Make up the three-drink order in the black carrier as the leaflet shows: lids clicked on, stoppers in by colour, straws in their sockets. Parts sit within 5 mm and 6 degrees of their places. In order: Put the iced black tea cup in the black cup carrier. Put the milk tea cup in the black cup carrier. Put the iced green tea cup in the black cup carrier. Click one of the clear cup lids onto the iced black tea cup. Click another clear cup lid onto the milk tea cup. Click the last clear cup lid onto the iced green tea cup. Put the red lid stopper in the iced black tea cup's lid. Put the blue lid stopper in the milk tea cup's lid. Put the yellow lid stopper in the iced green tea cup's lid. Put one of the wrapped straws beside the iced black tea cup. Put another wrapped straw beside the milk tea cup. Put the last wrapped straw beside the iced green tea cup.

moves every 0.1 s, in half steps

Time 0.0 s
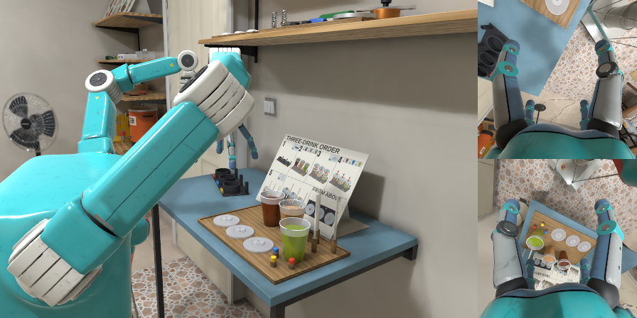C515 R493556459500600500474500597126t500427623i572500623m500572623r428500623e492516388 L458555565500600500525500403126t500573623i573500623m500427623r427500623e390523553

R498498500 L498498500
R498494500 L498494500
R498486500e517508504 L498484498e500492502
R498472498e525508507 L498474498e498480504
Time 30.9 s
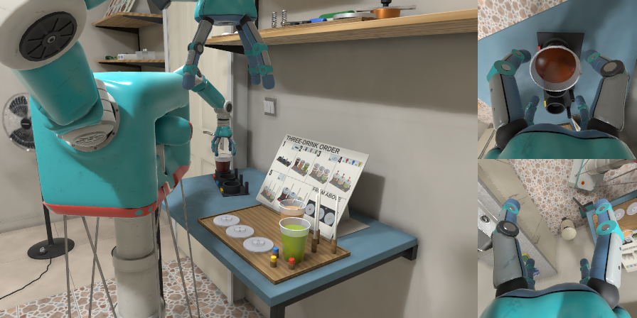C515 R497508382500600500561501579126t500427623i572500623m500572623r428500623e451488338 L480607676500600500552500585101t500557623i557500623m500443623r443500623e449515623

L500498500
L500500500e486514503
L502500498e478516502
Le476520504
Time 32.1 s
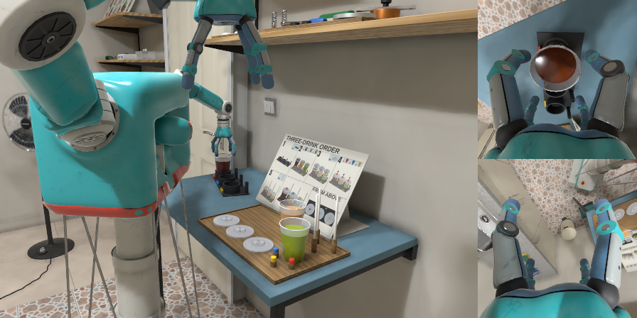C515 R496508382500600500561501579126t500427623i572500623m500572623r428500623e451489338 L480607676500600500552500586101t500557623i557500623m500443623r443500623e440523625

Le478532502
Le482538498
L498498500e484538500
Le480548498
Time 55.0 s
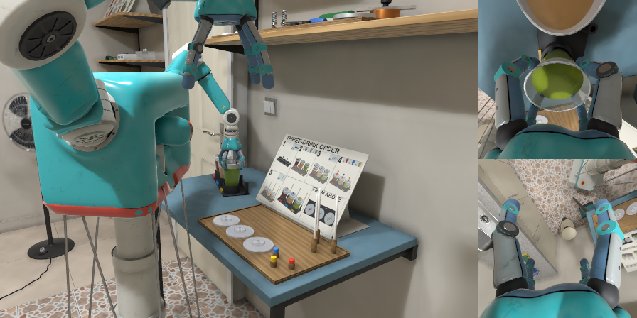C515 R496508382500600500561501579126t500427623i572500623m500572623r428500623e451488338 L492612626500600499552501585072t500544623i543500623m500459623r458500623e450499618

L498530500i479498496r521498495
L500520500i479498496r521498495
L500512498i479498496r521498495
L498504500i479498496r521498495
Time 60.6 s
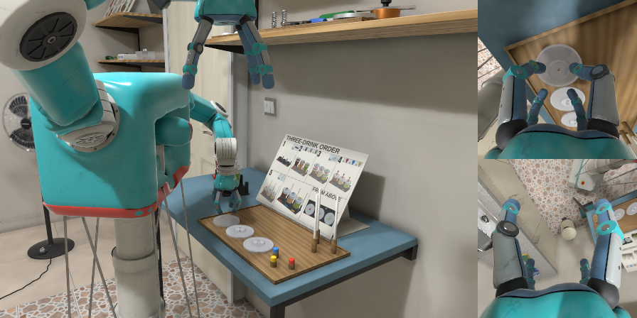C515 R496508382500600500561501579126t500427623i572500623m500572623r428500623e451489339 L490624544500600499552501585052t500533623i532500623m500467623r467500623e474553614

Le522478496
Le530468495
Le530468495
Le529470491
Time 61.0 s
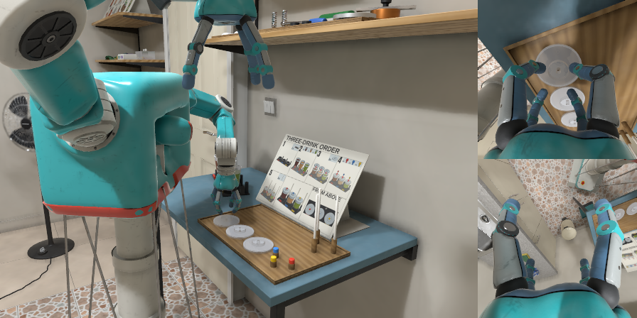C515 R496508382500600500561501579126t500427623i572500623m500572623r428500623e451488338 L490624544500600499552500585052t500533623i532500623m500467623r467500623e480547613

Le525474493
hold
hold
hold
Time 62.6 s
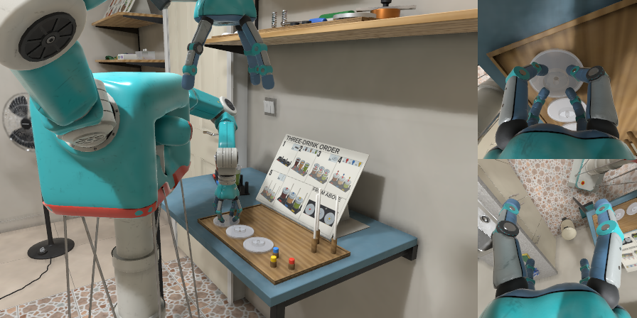C515 R496508382500600500561501579126t500427623i572500623m500572623r428500623e451489339 L491632544501600499553500585042t500527623i527500623m500472623r471500623e483549611

L498500500t500492497i488500496m500512496r512500496
L498500500t500487493i478500489m500521490r520500490
Lt500480489i470500482m500530483r527500484
Li471500483m500528484
Lt500482490i472500484
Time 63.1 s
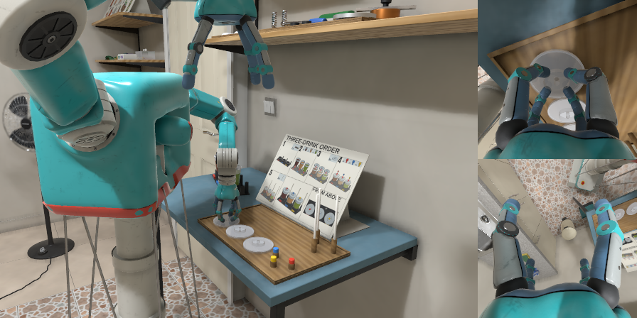C515 R496508382500600500561501579126t500427623i572500623m500572623r428500623e451488339 L490633544500600499553501585033t500522622i524500622m500476622r478500621e483549611

L500494500
L500480500
L502464504
L509442513
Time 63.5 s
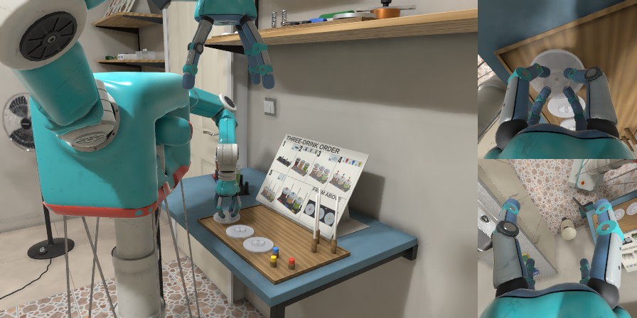C515 R496508382500600500561501579126t500427623i572500623m500572623r428500623e451488339 L491628545500600499553501585032t500522622i524500622m500476622r478500621e483546611

L519428526
L531432551
L540444572500498500500
L541454586
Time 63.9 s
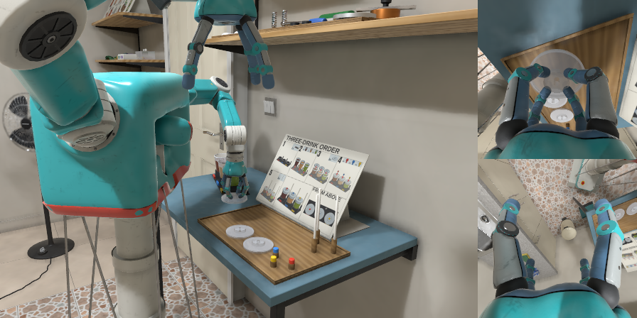C515 R496508382500600500561501579126t500427623i572500623m500572623r428500623e451488339 L497616555500600500552500585032t500522622i524500622m500476622r478500621e477529617

L536460595
L526462600
L520464600
L512464601
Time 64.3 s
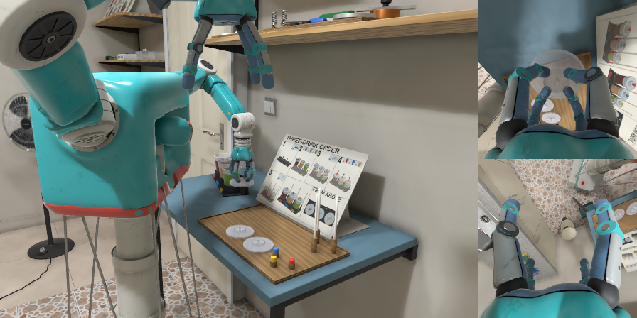C515 R496508382500600500561501579126t500427623i572500623m500572623r428500623e451488339 L504608576500600500552500585032t500522622i524500622m500476622r478500621e463513620

L505464604
L499464603
L493464603500500498500
L488464602
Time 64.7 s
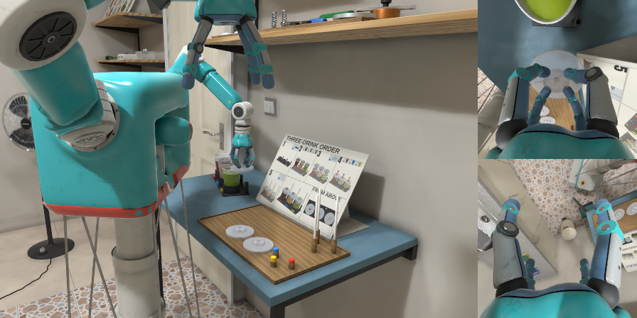C515 R496508382500600500561501579126t500427623i572500623m500572623r428500623e451488339 L504600602500600500552500586032t500522622i524500622m500476622r478500621e451501619

L484464602e457468490
L480462603
L476464601
L470466600
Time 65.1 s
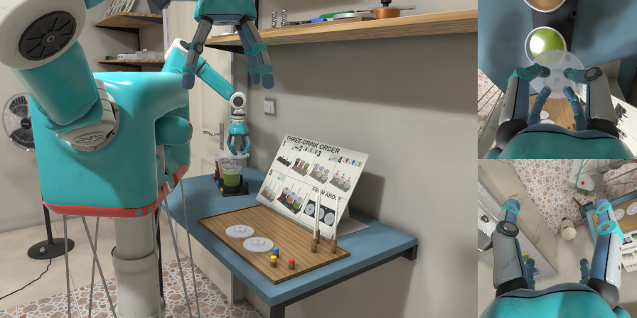C515 R496508382500600500561501579126t500427623i572500623m500572623r428500623e451488338 L500593624500600500552500586032t500522622i524500622m500476622r478500621e443494617

L470466600
L466470600
L464474600
L462482600
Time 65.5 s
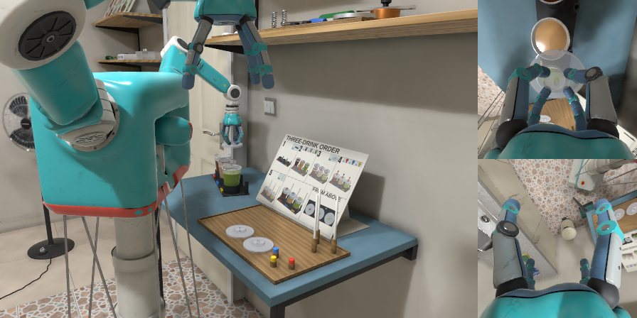C515 R496508382500600500561501579126t500427623i572500623m500572623r428500623e451488338 L492587646500600500552500586032t500522622i524500622m500476622r478500621e439492616

L460490601502500498500
L460508595
L463524586
L471546567
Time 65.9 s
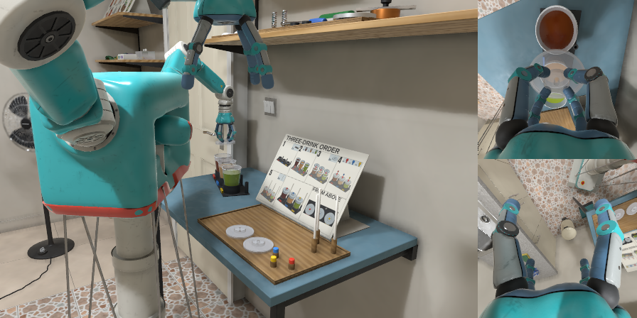C515 R496508382500600500561501579126t500427623i572500623m500572623r428500623e451488338 L484590666500600500551500586032t500522622i524500622m500476622r478500621e443497618

L480560544
L490556521
L497540506
L498520500
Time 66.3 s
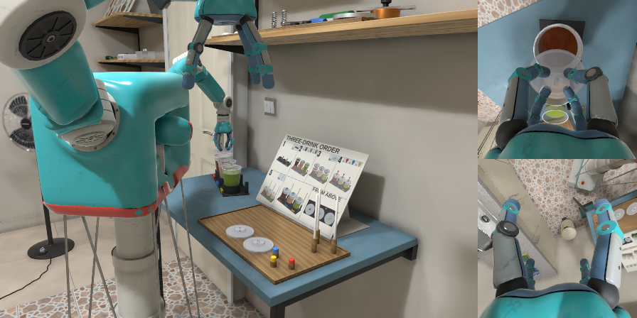C515 R496508382500600500561501579126t500427623i572500623m500572623r428500623e451488338 L482602670500600500552500586032t500522622i524500622m500476622r478500621e449504620

hold
hold
L500498500t500483491i472500483m501528484r525500486
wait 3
L501502508502500502500
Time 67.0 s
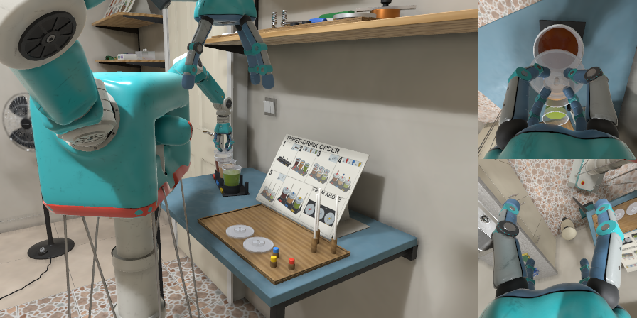C515 R496508382500600500561501579126t500427623i572500623m500572623r428500623e451488338 L482602670500600501552500586032t500522622i523500622m500476622r478500621e450504621

L502508516504500504500
L498512524509500505500m501528484
L495512527511500505500m501528484
L494510521508500503500m501528484
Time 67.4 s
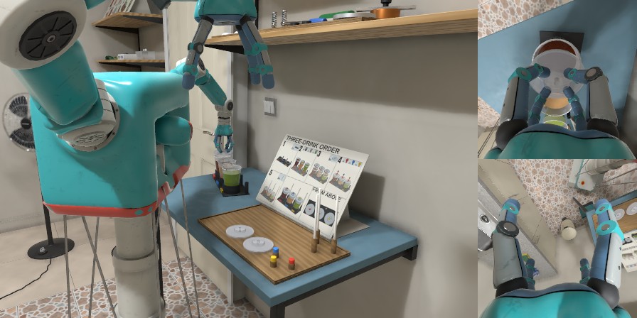C515 R496508382500600500561501579126t500427623i572500623m500572623r428500623e451488338 L482605675497600506552497585032t500522622i523500622m500476622r478500621e453507621

L495510513506500501500m501528484
L497512506504500500500m501528484
L498510504m501528484
L500506504m501528484
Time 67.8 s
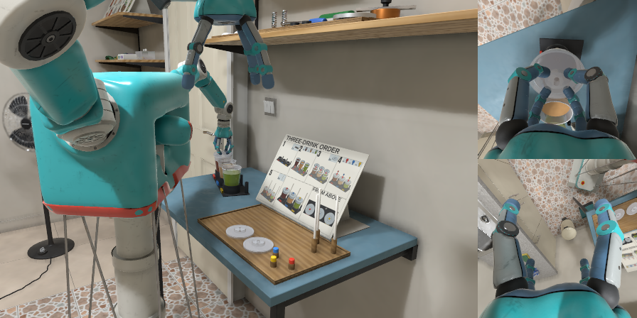C515 R496508382500600500561501579126t500427623i572500623m500572623r428500623e451488338 L482607676496600509552494585032t500522622i523500622m500476622r478500621e454509621

L499504506498500500500m501528484
L497502506494500499500m501528484
L498502504492500497500m502528484
L500502502490500497500t500483492m502528484
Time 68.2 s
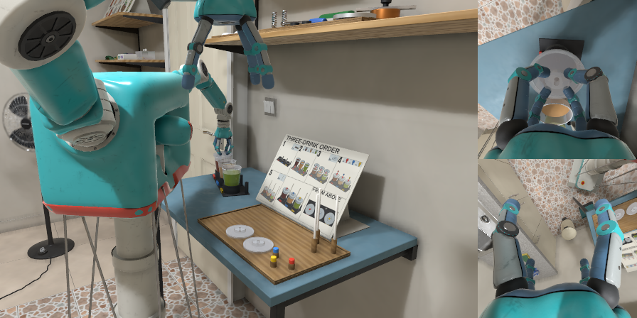C515 R496508382500600500561501579126t500427623i572500623m500572623r428500623e451488338 L481608677497600505552497586032t500522622i523500622m500476622r478500621e456512622

L500502502490500497500m502528484
L500502502m502528484
L502502500m502528484
Li472500484m502528484
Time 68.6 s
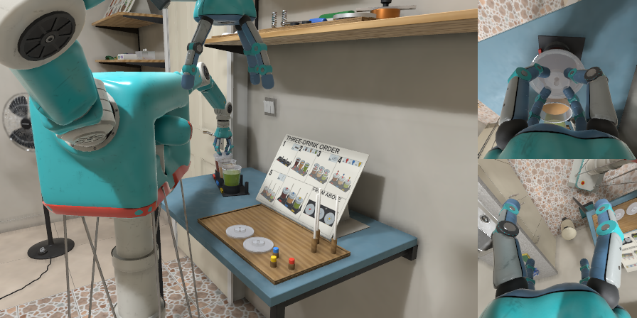C515 R496508382500600500561501579126t500427623i572500623m500572623r428500623e451488338 L481609678498600500551501586032t500522622i523500622m500476622r478500621e457515622

Lm502528484
Lm502528484
Lm502528484
Lm502528484
L500510500m502528484
L500516500m502528484
L502524500m502528484
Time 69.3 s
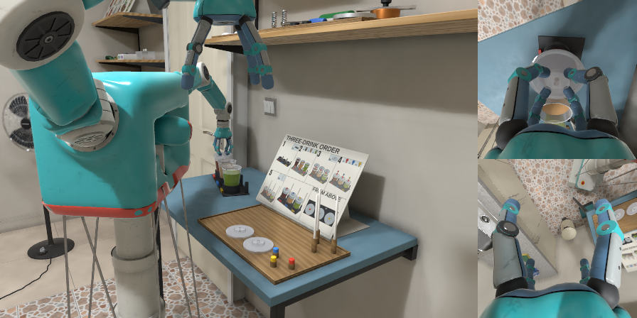C515 R496508382500600500561500579126t500427623i572500623m500572623r428500623e451488338 L481609678498600501551500586032t500522622i523500622m500476621r478500621e457515622

L502530500m502528485
L502530500t500482490m500527485r526500485
hold
L502522500
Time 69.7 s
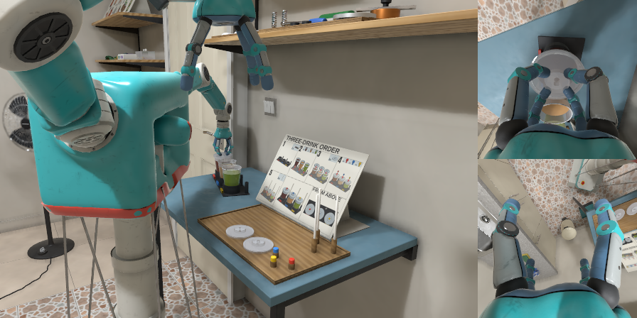C515 R496508381500600500561500579126t500427623i572500623m500572623r428500623e451488338 L481609678499600501551500586032t500522622i523500621m500476621r478500621e458516622

L502512500
L502500500
L502492500
L500484498
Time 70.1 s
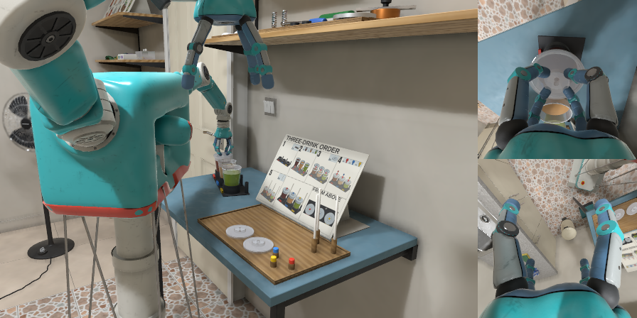C515 R496508383500600499561501579126t500427623i572500623m500572623r428500623e451488338 L481609678498600500552501586032t500522621i523500622m500476621r478500621e457515622

L500480498
hold
hold
hold
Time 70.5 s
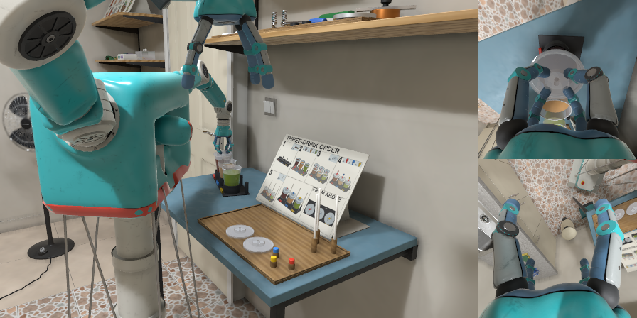C515 R496508382500600500561501579126t500427623i572500623m500572623r428500623e451488339 L481607677498600500552501586032t500522621i523500622m500476621r478500621e456513622

hold
hold
L498500500
L498506500
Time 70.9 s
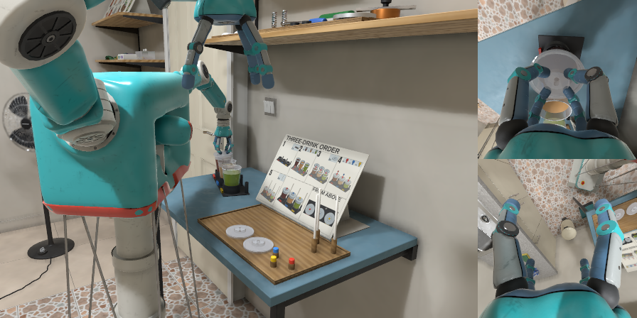C515 R496508382500600500561501579126t500427623i572500623m500572623r428500623e451488338 L481608678498600500552501586032t500522621i523500622m500476621r478500621e456513622

L500508500
L500504500
L498500500
hold
hold
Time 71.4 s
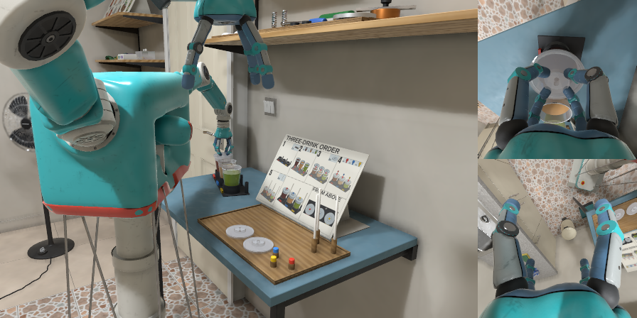C515 R496508382500600500561501579126t500427623i572500623m500572623r428500623e451488338 L481609677498600500551501586032t500522621i523500622m500476621r478500621e457515622

Lt500486493i478500489m500521490r520500490
L500496500t500495498i492500497m500508497r507500497
Lt500501500i501500500m500499500r499500500
Lt500502500i502500500m500498500r498500500
L498494500t500503500i503500500m500497500r497500500
L498492500t500504500i503500500m500497500r497500500
L500478500t500506501i505500501m500495501r494500501
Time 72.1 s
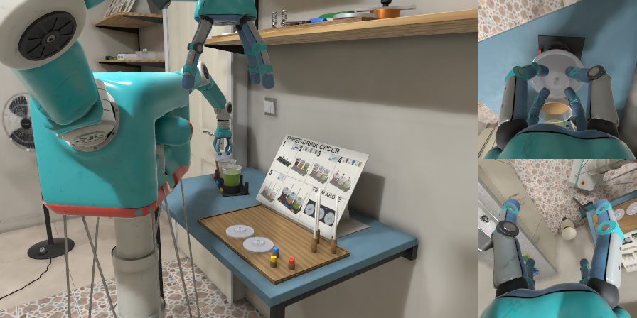C515 R496508382500600500561501579126t500427623i572500623m500572623r428500623e451488338 L481608678498600501552500586040t500526622i527500622m500472622r474500622e457514622

L502464496t500505501i505500501
L506454477t500504501r495500501
L510450457498502500500m500498501r497500501
L519458430t500502500
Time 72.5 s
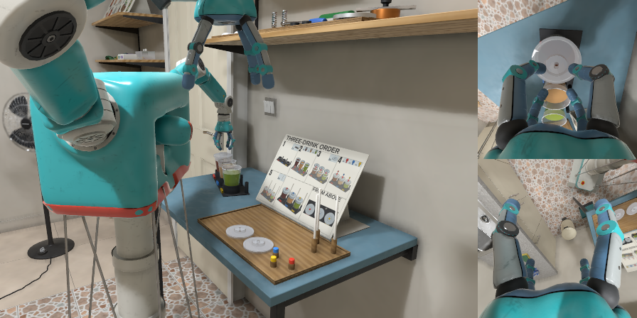C515 R496508382500600499561501579126t500427623i572500623m500572623r428500623e451488338 L483600673498600500552501585050t500531623i532500623m500468623r468500623e451506621

L527472407500504500500i501500500e450452487
L529484396500504500500t500501500
L531492392
L527500391498504502500
